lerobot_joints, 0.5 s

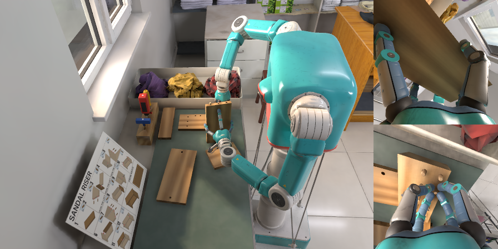R joints 58 61 -93 119 -119 63 99, 327 -265 71, 0 0 -100, -93 37 0, 11, tips 0 -12 123, 14 0 123, 0 12 123, -13 0 124. L joints 1 11 -40 95 -79 32 -4, 330 -64 136, 30 -95 0, 95 30 0, 113, tips 0 63 124, 93 0 111, 0 -63 125, -93 0 111. Torso joints 567. Base. Camera 236 957 1090, 18 -71 -68, -98 -18 -7
{"right_j1.pos": 58.4, "right_j2.pos": 60.8, "right_j3.pos": -92.7, "right_j4.pos": 118.6, "right_j5.pos": -118.7, "right_j6.pos": 63.4, "right_j7.pos": 99.0, "right_grip.pos": 9, "right_thumb_x.pos": 0.0, "right_thumb_y.pos": -12.5, "right_thumb_z.pos": 123.2, "right_index_x.pos": 13.8, "right_index_y.pos": 0.0, "right_index_z.pos": 123.1, "right_middle_x.pos": 0.0, "right_middle_y.pos": 12.3, "right_middle_z.pos": 123.3, "right_ring_x.pos": -13.1, "right_ring_y.pos": 0.0, "right_ring_z.pos": 123.8, "left_j1.pos": 0.7, "left_j2.pos": 11.0, "left_j3.pos": -40.4, "left_j4.pos": 94.9, "left_j5.pos": -78.5, "left_j6.pos": 32.0, "left_j7.pos": -3.5, "left_grip.pos": 90, "left_thumb_x.pos": 0.0, "left_thumb_y.pos": 63.0, "left_thumb_z.pos": 124.3, "left_index_x.pos": 93.1, "left_index_y.pos": 0.0, "left_index_z.pos": 111.3, "left_middle_x.pos": 0.0, "left_middle_y.pos": -63.4, "left_middle_z.pos": 125.0, "left_ring_x.pos": -93.0, "left_ring_y.pos": 0.0, "left_ring_z.pos": 111.4, "t1.pos": 567.3, "forward.pos": 0.0, "left.pos": 0.0, "turn_left.pos": 0.0}

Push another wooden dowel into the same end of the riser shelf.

{"right_j1.pos": 58.4, "right_j2.pos": 60.8, "right_j3.pos": -92.7, "right_j4.pos": 118.5, "right_j5.pos": -118.7, "right_j6.pos": 63.4, "right_j7.pos": 99.0, "right_grip.pos": 0, "right_thumb_x.pos": 0.0, "right_thumb_y.pos": -5.6, "right_thumb_z.pos": 122.0, "right_index_x.pos": 6.2, "right_index_y.pos": 0.0, "right_index_z.pos": 121.1, "right_middle_x.pos": 0.0, "right_middle_y.pos": 4.8, "right_middle_z.pos": 121.5, "right_ring_x.pos": -5.0, "right_ring_y.pos": 0.0, "right_ring_z.pos": 121.2, "left_j1.pos": 0.8, "left_j2.pos": 11.0, "left_j3.pos": -40.4, "left_j4.pos": 94.8, "left_j5.pos": -78.6, "left_j6.pos": 32.0, "left_j7.pos": -3.5, "left_grip.pos": 78, "left_thumb_x.pos": 0.0, "left_thumb_y.pos": 21.2, "left_thumb_z.pos": 120.9, "left_index_x.pos": 88.1, "left_index_y.pos": 0.0, "left_index_z.pos": 115.2, "left_middle_x.pos": 0.0, "left_middle_y.pos": -3.0, "left_middle_z.pos": 113.5, "left_ring_x.pos": -88.7, "left_ring_y.pos": 0.0, "left_ring_z.pos": 114.4, "t1.pos": 567.2, "forward.pos": 0.0, "left.pos": 0.0, "turn_left.pos": 0.0}
